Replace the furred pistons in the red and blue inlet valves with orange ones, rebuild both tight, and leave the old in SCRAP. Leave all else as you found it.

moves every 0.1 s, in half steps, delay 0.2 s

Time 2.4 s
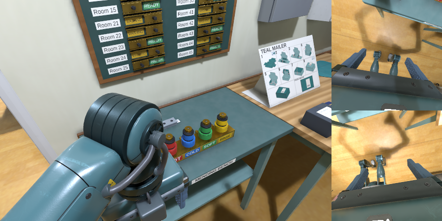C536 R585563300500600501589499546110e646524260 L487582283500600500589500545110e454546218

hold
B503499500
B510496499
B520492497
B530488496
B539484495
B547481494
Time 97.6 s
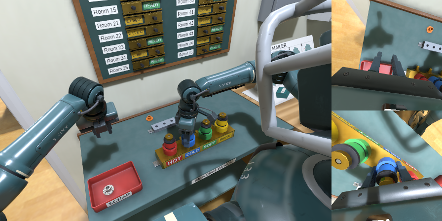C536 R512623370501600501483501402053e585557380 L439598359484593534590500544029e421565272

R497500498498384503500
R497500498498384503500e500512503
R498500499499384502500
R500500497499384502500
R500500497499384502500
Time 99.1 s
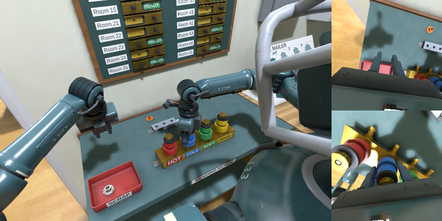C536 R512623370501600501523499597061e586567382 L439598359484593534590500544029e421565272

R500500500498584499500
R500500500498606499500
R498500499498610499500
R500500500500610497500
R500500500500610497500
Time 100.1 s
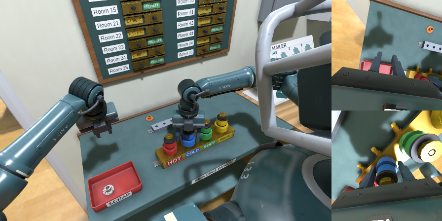C536 R512623370500600500598500481061e586564381 L439598359484593534590500544029e421565272

R500500500498610499500
R500500497501610498500
R500500500500610497500e498482496
R500500500498610499500
R500500500498610499500
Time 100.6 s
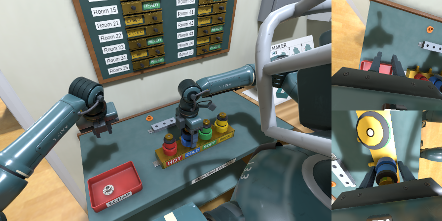C536 R512623369500600500537500407061e586561381 L439598359484593534590500544029e421565272

R500500500500610497500
R498498499500610497500
R500500500500610497500
R500500500501610498500
R500500500501610498500e499476492
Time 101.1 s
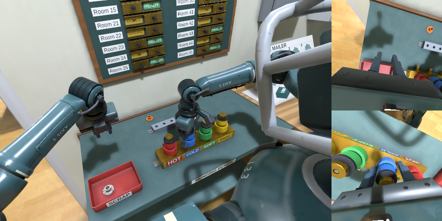C536 R512623369500600500442500418061e586557380 L439598359484593534590500544029e421565272

R500500500498602499484
R500498500498564499500
R500500500
R498500499500500500500
hold
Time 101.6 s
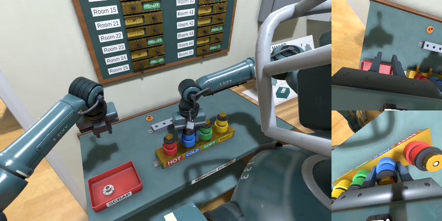C536 R512623370500600500402500483053e585552378 L439598359484593534590500544029e421565272

R498500499500498500492
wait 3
R500500500502456501500
R500500500502410501500
R500500500500390503500
R500500500500390503500
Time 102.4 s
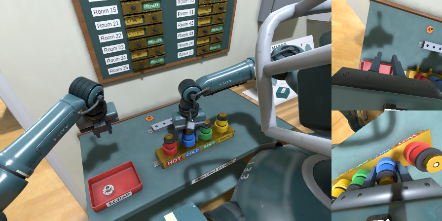C536 R512623370500600500404500471053e586553379 L439598359484593534590500544029e421565272

R498500499500390503500e504514505
R498500499500390503500
R498500499499388504500
R498500499498390503500
R498500499499390502500
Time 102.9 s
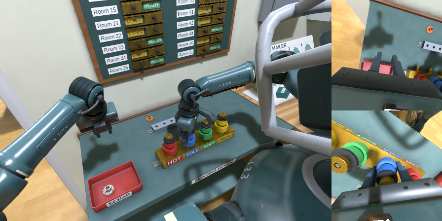C536 R512623370501600501472501404053e586557380 L439598359484593534590500544029e421565272

R498500499499390502500e503510502
R498500499498390503500
R500500497498390503500
R500500497500388503500
R500500497500388503500
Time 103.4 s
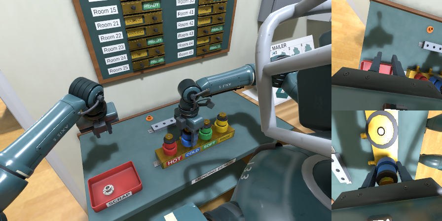C536 R512623370500600500565500424053e586561381 L439598359484593534590500544029e421565272

R500500497500390503500e503508502
R501498498500390503500
R501498498499388504500
R501496498499388504500
R501496498499390504500
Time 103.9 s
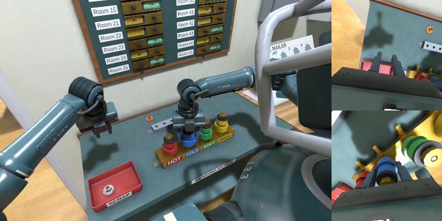C536 R512623370501600500599499514053e586564381 L439598359484593534590500544029e421565272

R501494498499390504500e506502502
R501492498498390506500
R501492498498396503500
R501492498498434503500
R500498500500474500500
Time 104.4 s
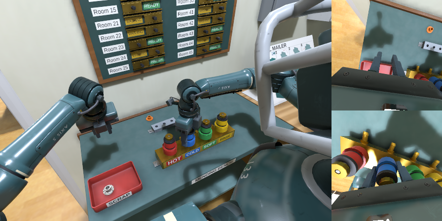C536 R512622370501600501550498587053e586566382 L439598359484593534590500544029e421565272

hold
hold
R500488500500514500500
R500476500500526500500 L502500501
R500452500500530500500 L512498501
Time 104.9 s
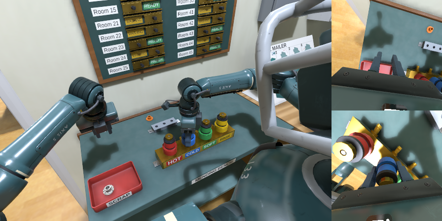C536 R512622370500600500513500599053e586567382 L439598359484593534590500544029e421565272

R502434501498530499500 L525498503
R505426503498532499500 L550496508
R510430510500532500500 L571494513
R525444530500530500500 L589494516
R543456550500530500500 L599496516
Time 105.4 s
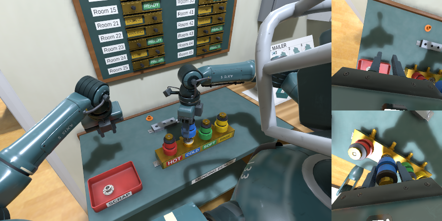C536 R512609370500600500538500593053e587560381 L445598360484593534590500544029e422564275

R559470566500532500500e561484504 L603498516
R568476574500532500500e567488503 L603498516e532474569
R570484578500530500500e562494502 L603500516
R570488578500530500500 L603504516
R570494578501530498500 L602508518
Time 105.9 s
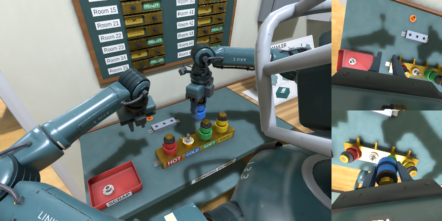C536 R524598383500600500563500578053e599555381 L470597364483593534590500544029e428559292

R568498577501528498500 L601510517
R564504572500518500500 L601516517
R557510562 L599524516
R539514542 L584534513
R522516525501500498500 L565540512
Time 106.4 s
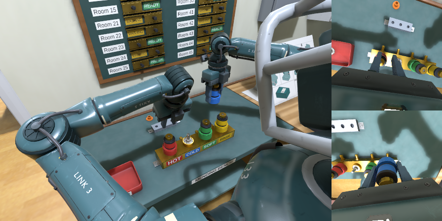C536 R542597403500600500580500561053e613557381 L497599368483593534590500544029e441555311

L539538508
R500502503 L518530503
L504516498
hold
hold
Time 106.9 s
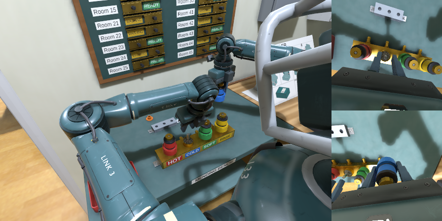C536 R548600410500600500580500560053e617559381 L512608371483593534590500544029e452557322

hold
L500510500
L500524500
L499542502
L500552500
L500546500
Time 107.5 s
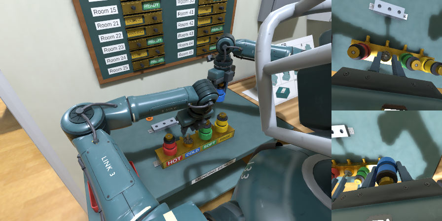C536 R548600409500600500580500560053e616559381 L512611370484593534590500544029e451559322

L501530498
L501514498
L500504500
hold
L500500500500500500471
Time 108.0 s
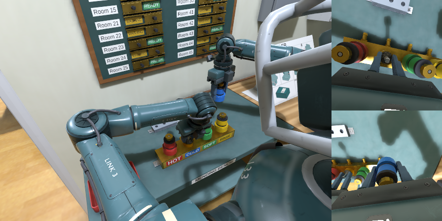C536 R548600409500600500580500560053e616559381 L512621370484593534590500544029e451564323

L500500500
hold
hold
hold
hold
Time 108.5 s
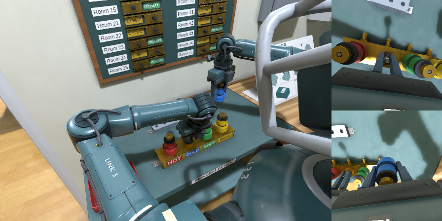C536 R548600409500600500580500560053e616559381 L512621370484593534590500544018e451564323

L500490500
L498476499
L498450499
L495430497
L484422491
L467426481
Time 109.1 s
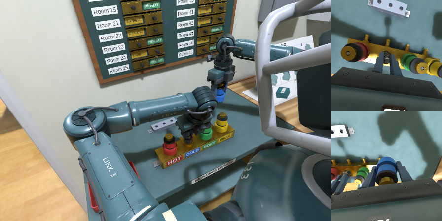C536 R548600410500600500580500560053e616559381 L511616370484593534590500544018e451561322

L444438468e456468447
L428454457
L415476450
L410492447
L407506445
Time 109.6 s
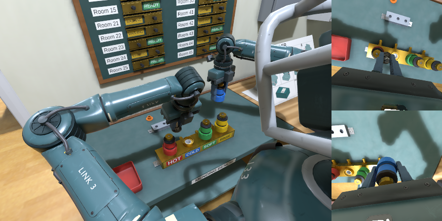C536 R548600409500600500580500560053e616559381 L498598363484593534590499544018e442553311

L407514445
L409522446
L410528447
L412534448
L414538449e477534386
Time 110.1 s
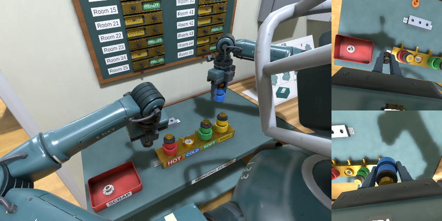C536 R548600410500600500580500560053e616559381 L474601349484593534590499544018e426560287

L415544450
L418548453
L426552456
L438552464
L460542477
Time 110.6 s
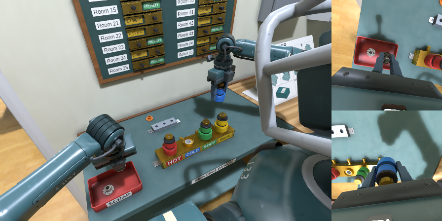C536 R548600409500600500580500560053e616559381 L452612336484593534590500544018e420570257

L481530489
L493516495
hold
hold
hold
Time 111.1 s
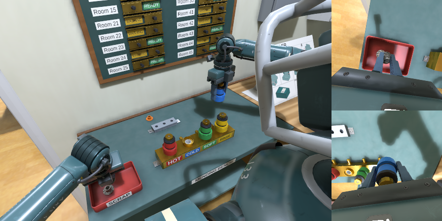C536 R548600410500600500580500560053e616559381 L444620332484593534590500544018e422575245

L509494504
L520488509
L534486514
L542490517
L535504512
L520514507
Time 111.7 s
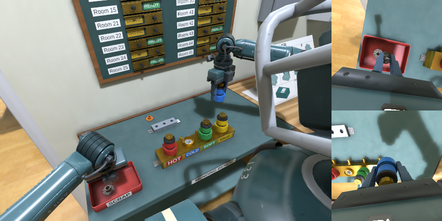C536 R548600409500600500580500560053e616559381 L447619333484593534590500544018e421574249

L506514502
hold
L500500500
hold
L500500500
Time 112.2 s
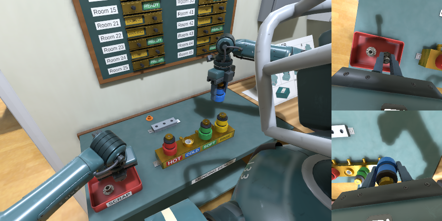C536 R548600409500600500580500560053e616559381 L453620335484593534590500544018e420574254

L500512500
L500528500
L498544499
L500552497
L501544498
L501528498
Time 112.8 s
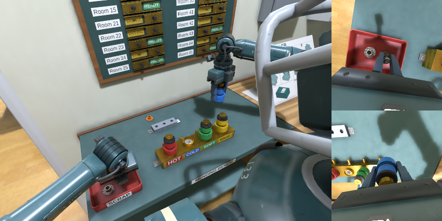C536 R548600410500600500580500560053e616559381 L453627335484593534590500544018e420575254

L500512500
L500504500
L500502500
hold
L500502500500500500510
L500502500500500500507
hold
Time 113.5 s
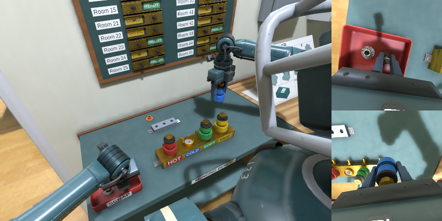C536 R548600409500600500580500560053e616559381 L453632335484593534590500544018e420577254

hold
hold
L500494500
L500488500
L501486498
L501486498
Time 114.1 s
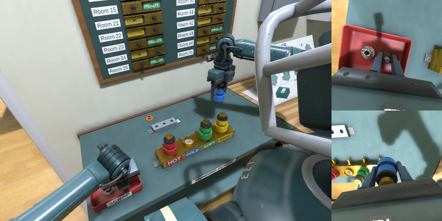C536 R548600410500600500580500560053e616559381 L453632335484593534590500544025e420577254

hold
hold
hold
L500500500500500500475
hold
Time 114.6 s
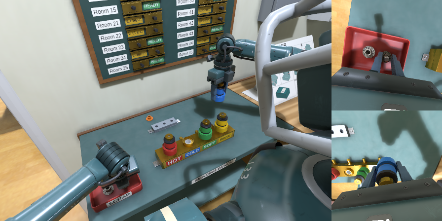C536 R548600409500600500580500560053e616559381 L453630335484593534590500544025e420576253

hold
hold
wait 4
L500488500
L500474500
L500454500e503480500
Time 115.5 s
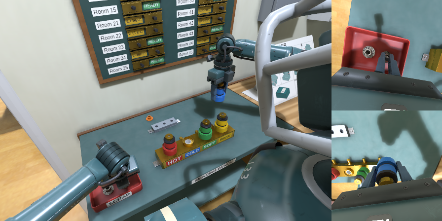C536 R548600409500600500580500560053e616559381 L453630335484593534590500544010e420576254

L500440503
L504446522
L507466546
L512482577
L516490599
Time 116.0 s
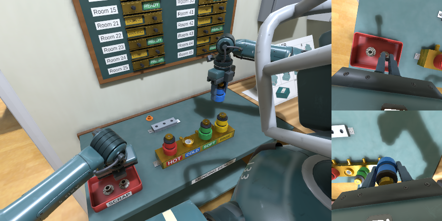C536 R548600409500600500580500560053e616559381 L454618336484593534590500544010e420572255

L518496610
L517498612
L520500611
L520500611
L518502613
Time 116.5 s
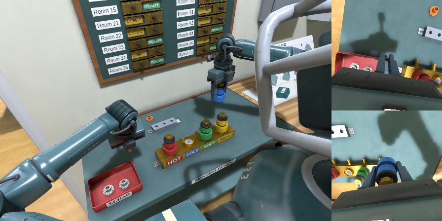C536 R548600410500600500580500560053e616559381 L457616361484593533590500544010e423569282

L516504614
L517506612e554496587
L518506613
L518506613
L517510612
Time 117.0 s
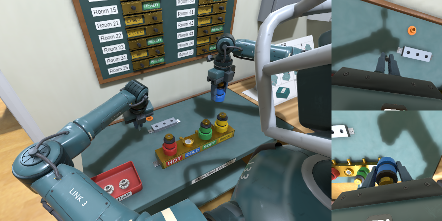C536 R548600410500600500580500560053e616559381 L462616388484593533590500544010e434569307

L514514605
L512518594
L509518567
L504516539
L499510516
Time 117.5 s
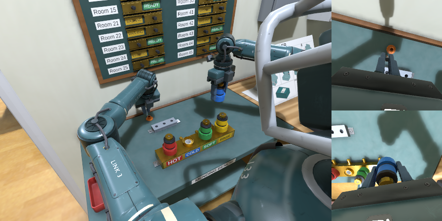C536 R548600410500600500580500560053e616559381 L468619418484593533590500544010e456571328

hold
L500500500
hold
L500500500
L500504500
L500508503
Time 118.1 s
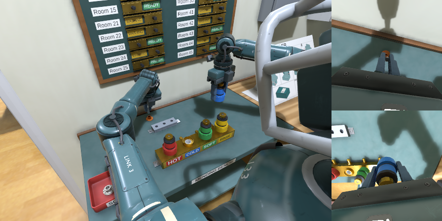C536 R548600409500600500580500560053e616559381 L468621424484593534590500544010e462572331

L500512503
L502512501
L500512500
L500510500
L500510500
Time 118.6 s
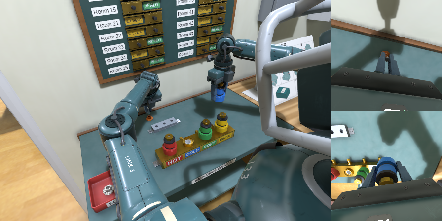C536 R548600410500600500580500560053e616559381 L468624424484593534590500544010e463574331

L502510501
L502512501
L500510500
L498510499
L498510499
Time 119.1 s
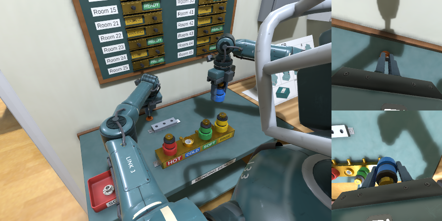C536 R548600410500600500580500560053e616559381 L469627424484593534590500544010e463575332

L500512500
L500512500
L500512500
L500510500
hold
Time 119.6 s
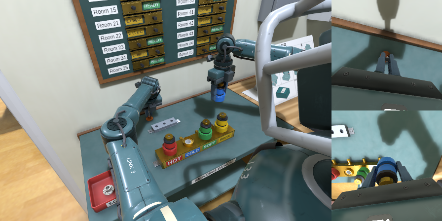C536 R548600410500600500580500560053e616559381 L469630424484593534590500544010e463577332

hold
hold
L500500500
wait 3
L500500500500500500517
hold
hold
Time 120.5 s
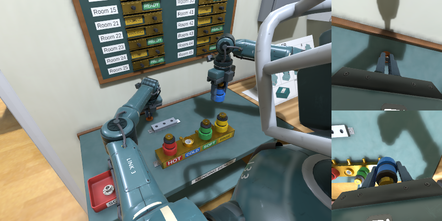C536 R548600409500600500580500560053e616559381 L469630424484593534590500544010e463577332

hold
L500504500
L500514500
L499518502500500500473
hold
